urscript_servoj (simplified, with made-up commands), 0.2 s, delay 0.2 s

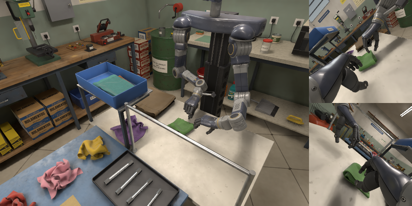R joints -19 -4 -50 93 -63 -61 74, 351 101 62, 45 10 -89, 87 18 46, 13, tips 15 27 124, 15 66 125, 6 44 74, -10 40 66, -21 39 60. L joints 53 29 -36 75 72 -108 -93, 421 238 94, 1 -31 -95, -3 95 -31, 50, tips 15 -14 124, 21 -79 125, 4 -79 125, -13 -80 122, -28 -82 109. Torso joints 627. Base. Camera 1138 610 845, -55 -59 -58, -71 70 -5
right: servoj([-0.3322, -0.0649, -0.8789, 1.6298, -1.0936, -1.0713, 1.2845])
right: rq_move(221)
right: set_thumb([0.015, 0.027, 0.124])
right: set_index([0.015, 0.066, 0.125])
right: set_middle([0.006, 0.044, 0.074])
right: set_ring([-0.010, 0.040, 0.066])
right: set_little([-0.021, 0.039, 0.060])
left: servoj([0.9286, 0.4996, -0.6235, 1.3011, 1.2570, -1.8911, -1.6264])
left: rq_move(123)
left: set_thumb([0.015, -0.014, 0.124])
left: set_index([0.021, -0.079, 0.125])
left: set_middle([0.004, -0.079, 0.125])
left: set_ring([-0.013, -0.080, 0.122])
left: set_little([-0.028, -0.082, 0.109])
set_torso([0.627])
set_base([0.000, 0.000, 0.0000])

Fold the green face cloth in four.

right: servoj([-0.3339, -0.0493, -0.8840, 1.6181, -1.0855, -1.0852, 1.2937])
right: set_thumb([0.016, 0.027, 0.124])
right: set_middle([0.006, 0.044, 0.075])
right: set_ring([-0.011, 0.040, 0.066])
right: set_little([-0.021, 0.040, 0.059])
left: set_thumb([0.015, -0.015, 0.124])
set_base([0.000, 0.000, 0.0002])
